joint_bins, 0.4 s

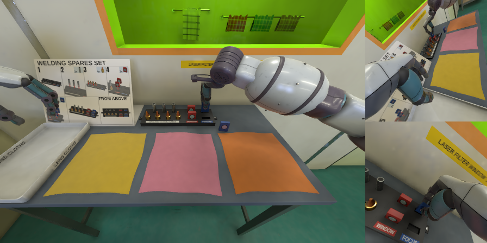R joints 116 43 -70 112 49 -85 62, 807 -114 75, 8 -1 -100, 100 2 8, 9, tips 22 42 153, 30 72 154, 5 71 155. L joints 116 94 -59 117 115 -73 -24, 567 447 182, 0 0 -100, -66 75 0, 50, tips 21 -23 153, 30 -93 155, 5 -93 154. Torso joints 244. Base. Head 0 40. Camera 274 0 400, 76 0 -64, 0 -100 0

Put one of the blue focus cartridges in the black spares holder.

127 128 127 128 127 130 125 0 128 128 128 128 128 128 128 128 128 128 128 128 128 128 128 128 107 128 128 128 128 128 128 128 128 128 128 128 128 128 128 128
